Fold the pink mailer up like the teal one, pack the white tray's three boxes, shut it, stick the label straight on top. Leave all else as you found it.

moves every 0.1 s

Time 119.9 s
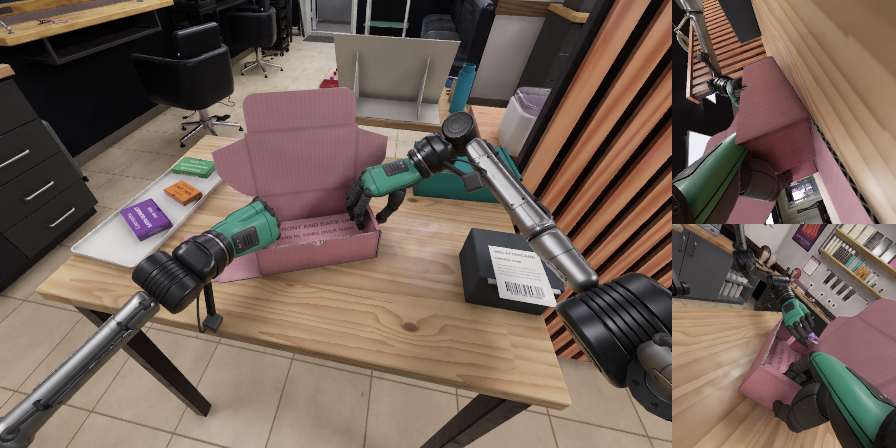C544 R517597355474596495405473482013t515534624i521561624m503562624r487564621l472565610e579573290 L465595355478533592404507475000t514458623i516447625m506455563r490457556l478458551e405592237 E494534

R501497502497500516500
R500499502498500511500
Rt501502500i500500501
Rt501503500
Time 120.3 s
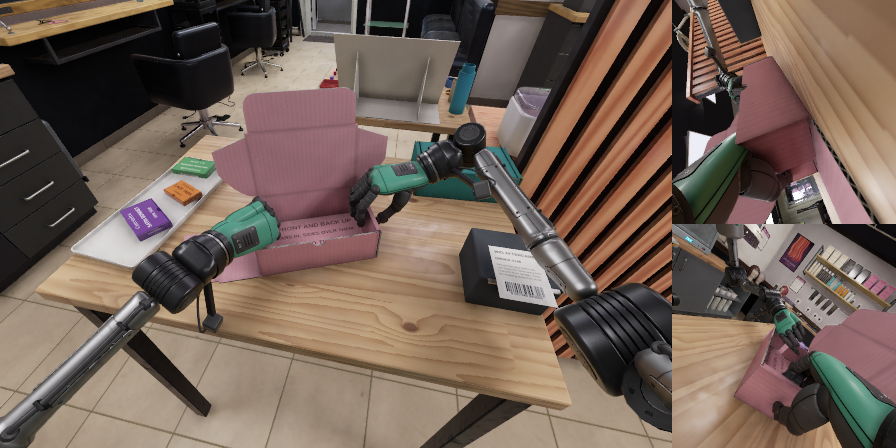C544 R517596355461592493410461482014t515533623i521561625m503563624r487564621l472565610e579575288 L465595355478533592404507475000t514458623i516447625m506455563r490457556l478458551e405592237 E494534

hold
Rt500497501i500500501m501499501r500499501l500496500
Rt500496501i500497501m501497501r500497501l500494500
Rm500496501r500496500l500494500
Ri500494500m500495500r500495500l501500499
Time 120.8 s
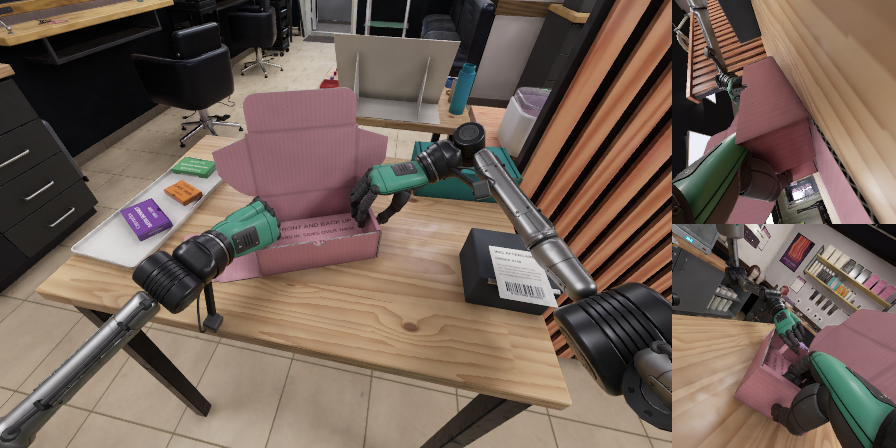C544 R516596355462592493410461482015t515529624i521558626m504559626r487561622l472561610e579575289 L465595355478533592404507475000t514458623i516447625m506455563r490457556l478458551e405592237 E494534

Ri500494500m500494500r500495500
R500501502499500500500i500494500m500494500r500495500
R500501502i500495499m500494499r500495500
Rt501507499i499495498m500498499r500498499
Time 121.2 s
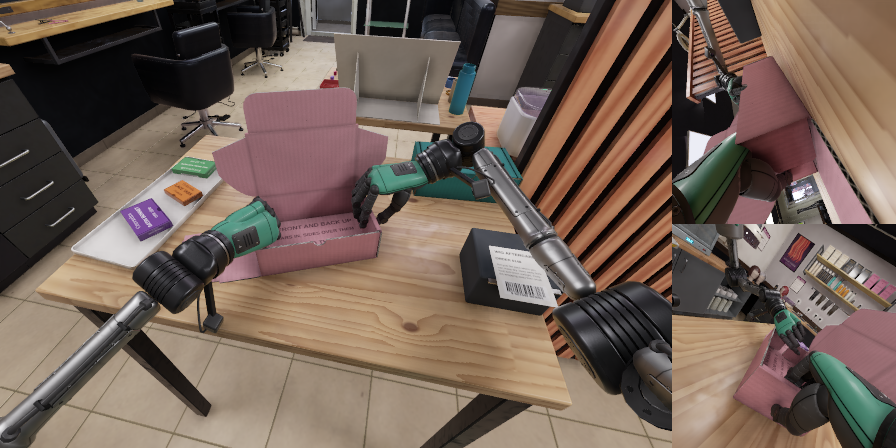C544 R516596355462592493410461482010t515529624i521553626m504554626r487556622l473563609e578575289 L465595355478533592404507475000t514458623i516447625m506455563r490457556l478458551e405592237 E494534

Rt502520494i499489495m500496497r500497499
Rt503531487i498484492m501493495r501495498
Rt504532485i498482491m501491495l500499500
Rt504532486i500481491m501490495r501494497
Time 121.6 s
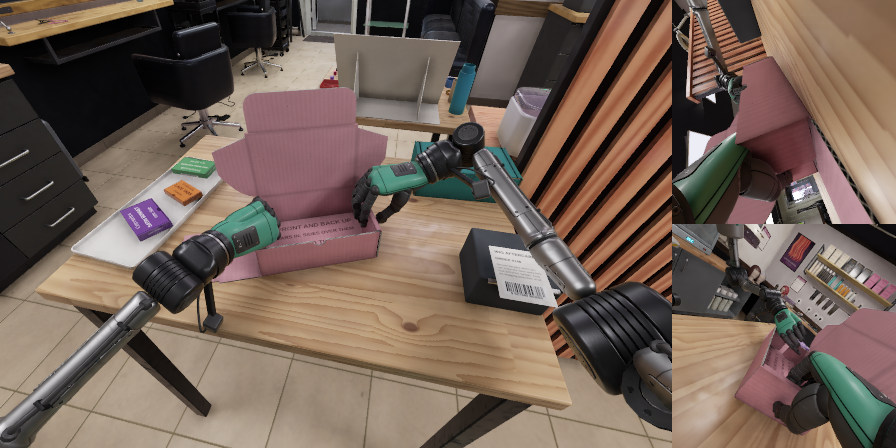C544 R517596355462592493410461482005t515533623i520552625m505554625r488556622l473562609e578575289 L465595355478533592404507475000t514458623i516447625m506455563r490457556l478458551e405592237 E494534

Ri501480491
Rt504531486i498481491
hold
R500501502
R500506501
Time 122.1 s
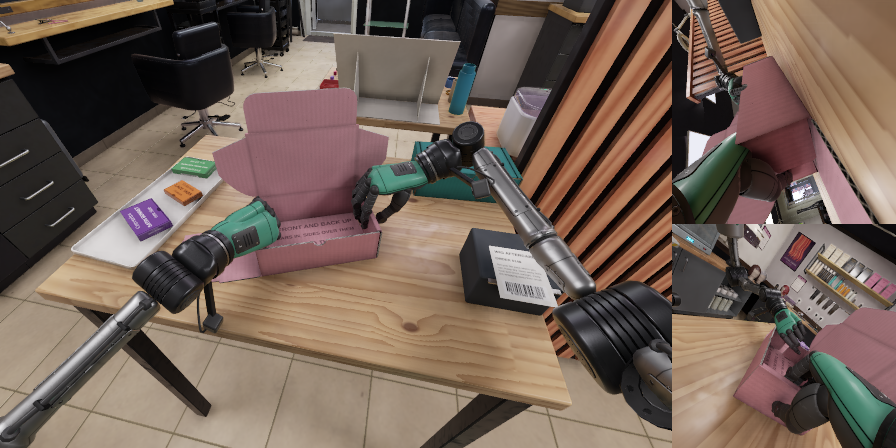C544 R516596355462592493409462482005t516533624i523552625m505553625r488555621l473562609e578575289 L465595355479533592404507475000t514458623i516447625m506455563r490457556l478458551e405592237 E494534

R500512501
R500517501
R500521501499500499500
R500522501499500495500t503531486m499491496r501496498
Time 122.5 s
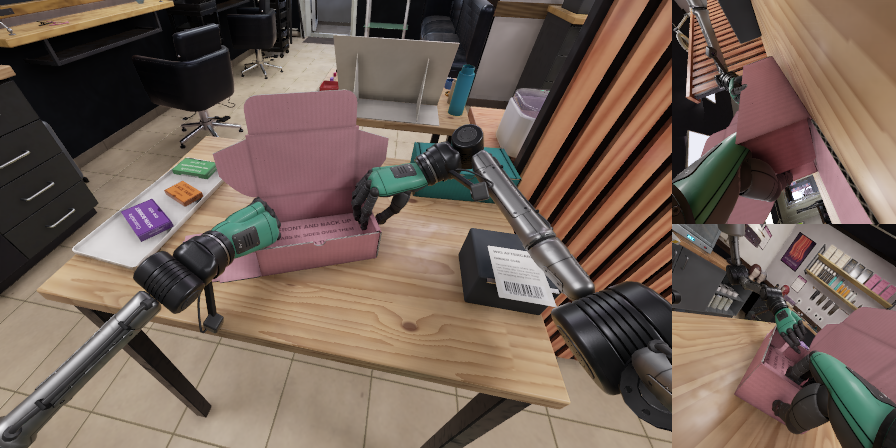C543 R517597356463593494409462481004t516535623i523553625m505554625r487556622l473562609e578575290 L465595356478533592404507474000t514458623i516447625m506455563r490457556l478458551e405592238 E494534

R499521501500500491500
R499521501500500489500
R499521501500501488500r500496499
R500522502500501487500
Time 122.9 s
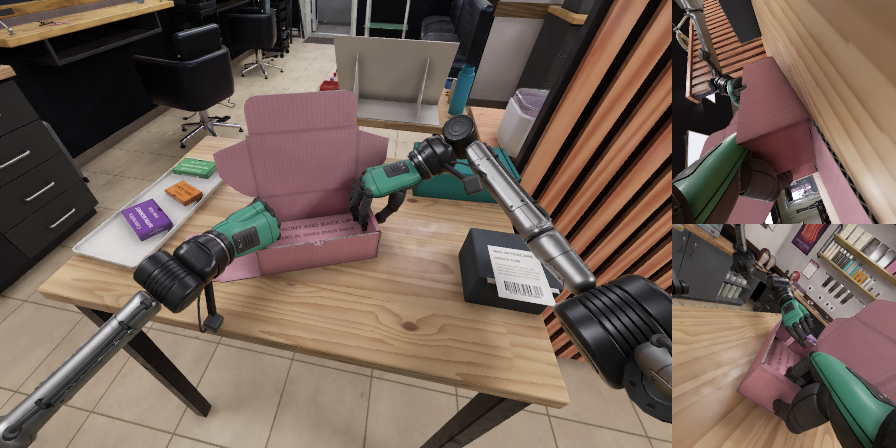C543 R517598356476597497405476481003t516536622i523553626m504554625r488556621l473562609e578573291 L465595356478534592404507474000t514458623i516447625m506455563r490457556l478458551e405592238 E494534

R500522502500501487500
R501523502500500487500
R501523502500500487500
R502523502500501487500
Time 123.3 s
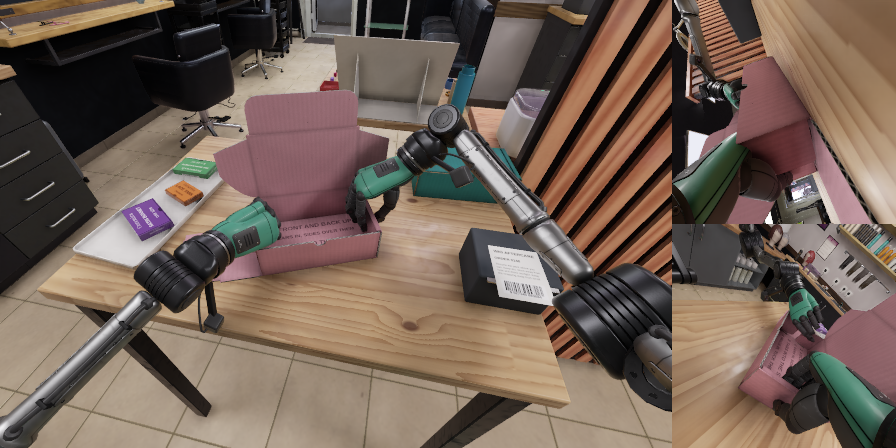C543 R516598356492600501402492480003t516535623i523553625m504554625r488555621l473562609e578571293 L465595356478534592404507474000t514458623i516447625m506455563r490457556l478458551e405592239 E494534

R502523502500501487500
hold
R504523503498500495500
R505523503
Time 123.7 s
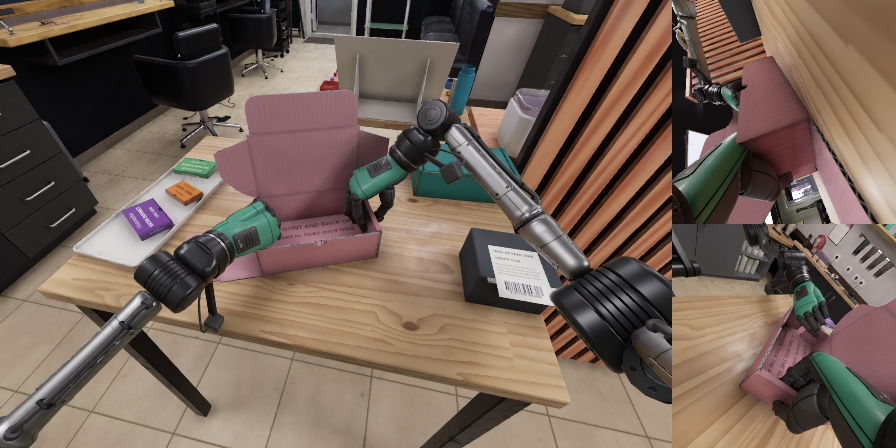C543 R516598356500600502402500480003t516535623i523552625m504553624r488555621l473562609e577570294 L465595356478534592404507474000t514458623i516447625m506455563r490457556l478458551e406592239 E494534

hold
hold
R505515503t501516494i498491496m500496498
R504508502t500501500i500499500m500499500r500499500
R503506502t500499500i500501500m500501500r500501500l500501500
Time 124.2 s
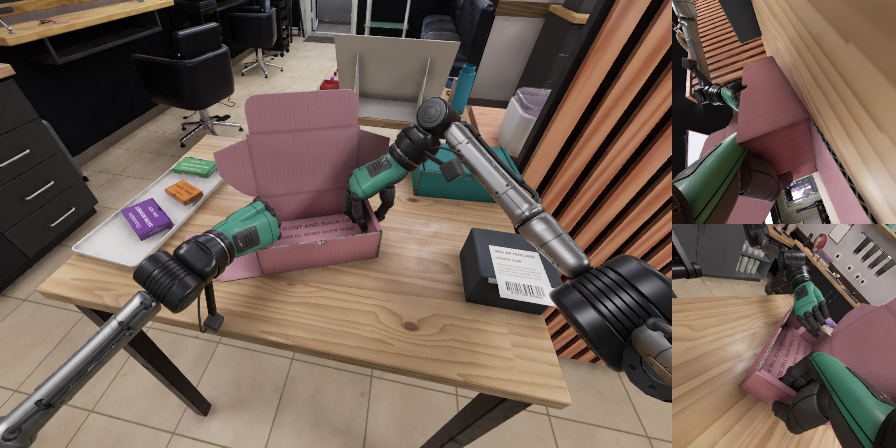C544 R517598355501600501402501480006t516533623i523554626m503554624r488555621l473562609e577569293 L465595355478534592404507474000t514458623i516447625m506455563r490457556l478458551e405592238 E494534

R502504502
R501499502t500500499r500501500l500502500
R500491501t500499500i500500499m500501500r500502500l500502500
R500481501t500492500i501511500m500509500r500505500l500508500
